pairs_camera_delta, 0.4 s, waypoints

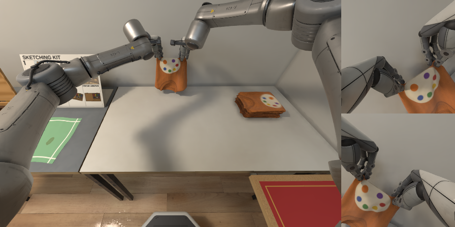R 64 -310 721, -11 40 91, 3 -92 40, 0, tips 17 41 135, 27 54 136, 6 59 136, -11 51 131. L -62 -323 736, 19 43 88, -21 90 -39, 0, tips 17 -41 135, 26 -55 136, 6 -58 135, -11 -52 131. Base. Head 0 46. Camera 561, 0 -69 -72

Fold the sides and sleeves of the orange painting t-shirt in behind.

R: position x=-1 y=+1 z=+2 rotation rx=+0.0 ry=-0.2 rz=-0.2 thumb thumb_x=+2 thumb_y=+19 thumb_z=-7 index index_x=-4 index_y=-11 index_z=-5 middle middle_x=-1 middle_y=-6 middle_z=-3 ring ring_x=+0 ring_y=+0 ring_z=+0 | L: position x=+1 y=+1 z=+2 rotation rx=+0.5 ry=+0.4 rz=-0.3 thumb thumb_x=+2 thumb_y=-18 thumb_z=-7 index index_x=-4 index_y=+13 index_z=-5 middle middle_x=+0 middle_y=+6 middle_z=-3 ring ring_x=+0 ring_y=-1 ring_z=+0 | base forward=+0 left=+0 turn_left=+0.0
